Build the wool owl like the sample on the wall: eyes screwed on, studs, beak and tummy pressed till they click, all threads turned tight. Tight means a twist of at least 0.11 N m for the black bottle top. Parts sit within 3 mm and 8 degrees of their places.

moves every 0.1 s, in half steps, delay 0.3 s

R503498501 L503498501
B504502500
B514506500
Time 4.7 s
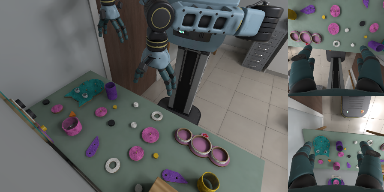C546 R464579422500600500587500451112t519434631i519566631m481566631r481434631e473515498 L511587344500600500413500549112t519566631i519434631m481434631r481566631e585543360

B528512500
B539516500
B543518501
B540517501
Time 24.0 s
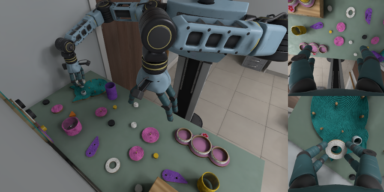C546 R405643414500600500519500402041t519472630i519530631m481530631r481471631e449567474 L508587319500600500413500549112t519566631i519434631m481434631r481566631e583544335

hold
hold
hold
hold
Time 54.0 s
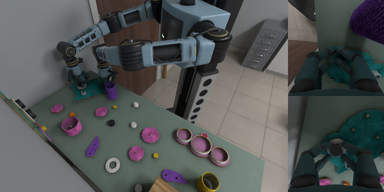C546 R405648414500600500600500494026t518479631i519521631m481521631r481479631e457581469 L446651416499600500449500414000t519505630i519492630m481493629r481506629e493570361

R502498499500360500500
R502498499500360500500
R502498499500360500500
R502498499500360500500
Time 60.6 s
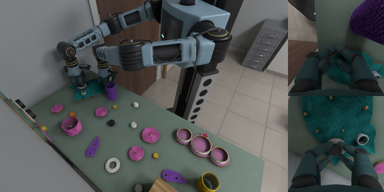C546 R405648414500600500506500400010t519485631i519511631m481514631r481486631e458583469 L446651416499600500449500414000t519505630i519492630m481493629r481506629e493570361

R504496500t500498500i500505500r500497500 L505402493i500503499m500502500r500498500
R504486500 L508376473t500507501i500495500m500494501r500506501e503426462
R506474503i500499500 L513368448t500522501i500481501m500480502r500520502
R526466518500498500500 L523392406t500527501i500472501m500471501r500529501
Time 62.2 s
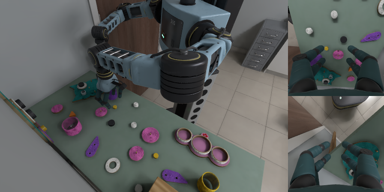C546 R443640445498600500518500402028t519478631i519522631m481521631r481478631e470580515 L467622354499600501449500414057t519536631i519464631m481464631r481536631e523551308

R515498510e506492506 L603520366
Re500498500 L606534371
L606546380
L592560401
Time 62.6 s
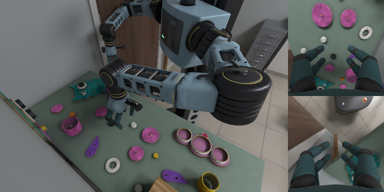C546 R451639452500600500520500402028t519478631i519522631m481521631r481478631e476577524 L484624327499600501449500414056t519536631i519464631m481464631r481536631e554556296

L574568427
L546564455
L526552477
L511532492
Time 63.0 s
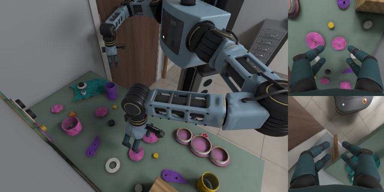C546 R451639452500600500520500402028t519478631i519522631m481521631r481478631e476576524 L498631311499600501449500414056t519536631i519464631m481464631r481536631e571563296

hold
hold
L503500501
hold
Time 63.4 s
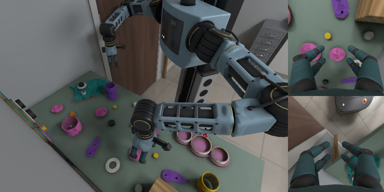C546 R451639452500600500520500402028t519478631i519522631m481521631r481478631e476577524 L502639307500600500449500414056t519536631i519464631m481464631r481536631e576565297

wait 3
R501500502
L499500503
hold
R501500502
L503498501
R501500502 L503498501
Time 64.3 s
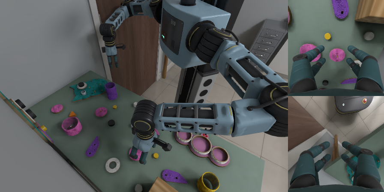C546 R451639452500600500520500402028t519478631i519522631m481521631r481478631e476577524 L503639307500600500449500414056t519536631i519464631m481464631r481536631e576565297

hold
B500499496
B501497483
B501495466
B502493449
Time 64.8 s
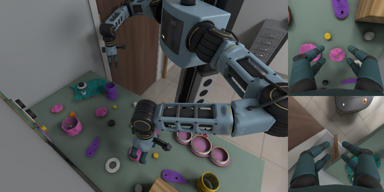C546 R451639452500600500520500402028t519478631i519522631m481521631r481478631e476577524 L502640307500600500449500414056t519536631i519464631m481464631r481536631e576565297

B502491438
B502489432
B502489433
B502490440
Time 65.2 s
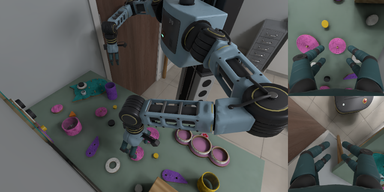C546 R453639466500600501509501400028t519478631i519522631m481521631r481478631e488577536 L489640315500600500440500420056t519536631i519464631m481464631r481536631e557565298

B501493452
B501495468
B500498485
hold
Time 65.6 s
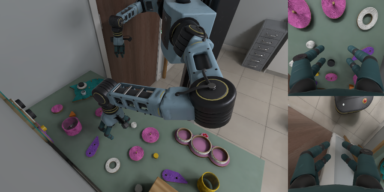C546 R459639486500600500492500400028t519478631i519522631m481521631r481478631e503577548 L469639333500600500427500431056t519536631i519464631m481464631r481536631e538565303

hold
hold
hold
hold
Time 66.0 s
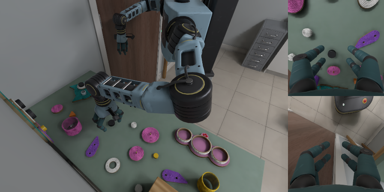C546 R463639493500600500487500401028t519478631i519522631m481521631r481478631e510577553 L464640339500600500424500436056t519536631i519464631m481464631r481536631e530565305

L504498486500506500500
L509500466500514500500
L513500430500526500500
L518500398500540500500
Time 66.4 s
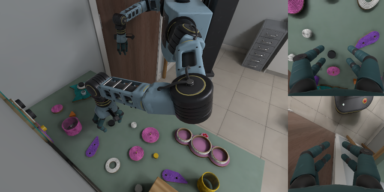C546 R462639493500600500487500401028t519478631i519522631m481521631r481478631e510577552 L464640339500600500424500436056t519536631i519464631m481464631r481536631e530565305

L523500365500552500500
L527500347498560501500
L527502350498558501500e545512503
L525504369498552501500e529512503
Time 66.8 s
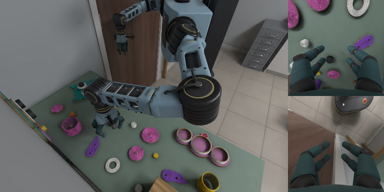C546 R462639493500600500487500401028t519478631i519522631m481521631r481478631e510577552 L466640327500600501414500449056t519536631i519464631m481464631r481536631e538567305

L517514409498536501500
L511520449
L505518479498508501500
hold
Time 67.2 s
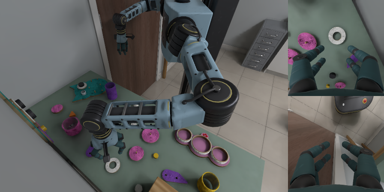C546 R463639493500600500487500401028t519478631i519522631m481521631r481478631e510577552 L469640305500600501403500476056t519536631i519464631m481464631r481536631e544569305

hold
hold
L503510501
L503522501497500499500
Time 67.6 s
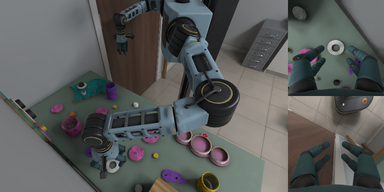C546 R462639493500600500487500401028t519478631i519522631m481521631r481478631e510577552 L470643298500600501401500485056t519536631i519464631m481464631r481536631e544569305

L504534500
L504540500
L503538501
L503534501
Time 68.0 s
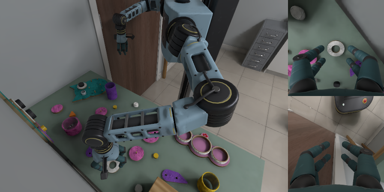C546 R462639493500600500487500401028t519478631i519522631m481521631r481478631e510577552 L470645298500600500401500485056t519536631i519464631m481464631r481536631e544569305

L503530501
L501524502t500495500i500505500m500505500r500495500
L501516502
Lt500495500i500505500m500505500r500495500
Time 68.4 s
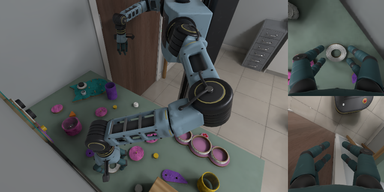C546 R462639493500600500487500401028t519478631i519522631m481521631r481478631e510577552 L471653298500600500401500485056t519536631i519464631m481464631r481536631e541569305

Lt500495500i500505500m500505500r500495500
Lt500495500i500505500r500495500
Lt500495500m500505500r500495500
Lr500495500
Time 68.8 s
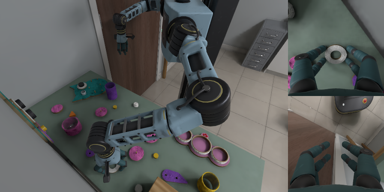C546 R463639493500600500487500401028t519478631i519522631m481521631r481478631e510577552 L470654298500600499401500485048t519533631i519469631m481466631r481533631e540568305

hold
Lt500499500i500501500m500501500r500499500
Lt500496499i500506499m500506499r500494499
L504506500t500494499i500508499m500508499r500491499
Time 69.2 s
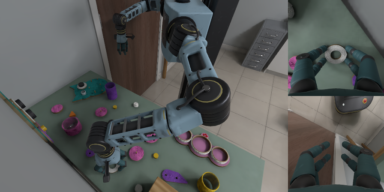C546 R463639493500600500487500401028t519478631i519522631m481521631r481478631e510577552 L470654298500600499401499485042t519530631i519471631m481467631r481531631e540568305

L504490500m500508499
L502470504500504500500r500491498
L490444524500524500500t500496499i500508498m500506499
L474428553500548500500
L453432591500582500500
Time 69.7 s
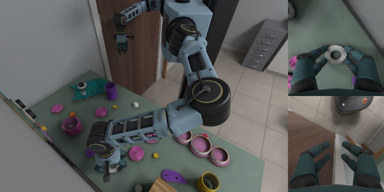C546 R462639493500600500487500401028t519478631i519522631m481521631r481478631e510577552 L470653298500600500401500485039t519527631i519473631m481469631r481530631e541569305

L436446618500610500500
L427466634500628500500
L423480641499634498500
L425490644502634499500
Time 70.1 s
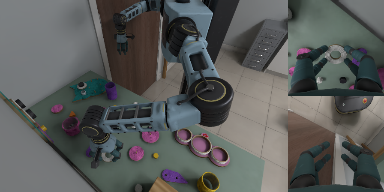C546 R463639493500600500487500401028t519478631i519522631m481521631r481478631e510577552 L464642310499600499403500524038t519527631i519473631m481469631r481529631e538567305

Re500500500 L423494645502636499500e376474530
L425498644502636499500e371472544
L422498643501636502500
L422498643501634502500
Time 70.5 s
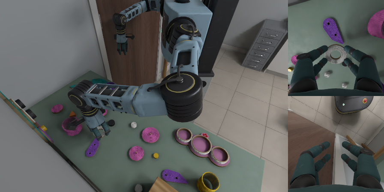C546 R462639493500600501487501401028t519478631i519522631m481521631r481478631e510577552 L451639334500600499448501585038t519527631i519473631m481469631r481529631e519564307

L422498643503636501500
L422498643503636501500
L422498643503636501500
L422500643501634502500
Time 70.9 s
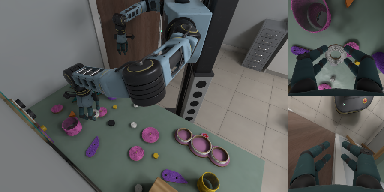C546 R462639493500600501487501401028t519478631i519522631m481521631r481478631e510577552 L439639355500600499514501599038t519527631i519473631m481469631r481529631e503561314

L423500641501632502500e412510619
L430502628501620502500
L440506609501604502500
L456518580501576502500
